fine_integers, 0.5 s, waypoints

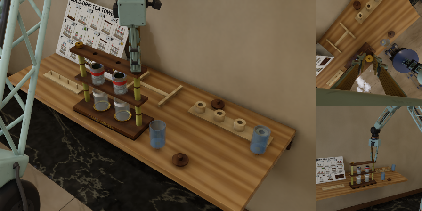R 766 86 307, 0 0 -100, -92 -39 0, 27. Base. Camera -164 -387 957, 72 30 -63, 39 -92 0
76573,8580,30678,26146,-17399,42,2675,0,0,0

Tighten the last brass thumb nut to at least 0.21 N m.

76661,8608,30719,17038,-26372,34,1781,7,-2,3
